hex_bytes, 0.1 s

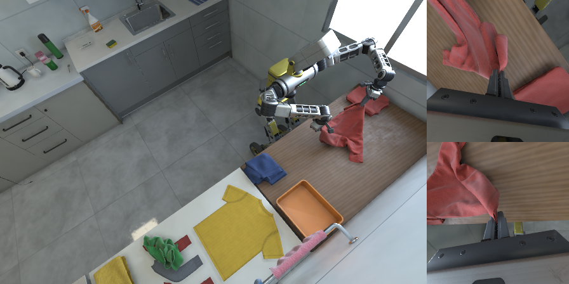R 497 1133 711, 21 97 15, -80 26 -54, 3. L 809 1146 885, -22 97 -14, 33 21 92, 3. Base. Camera 1345, -12 86 50, 99 14 0

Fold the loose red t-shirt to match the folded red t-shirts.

80D8037D98117F2873F438047EC7DA80F81E7BEFFF800800800
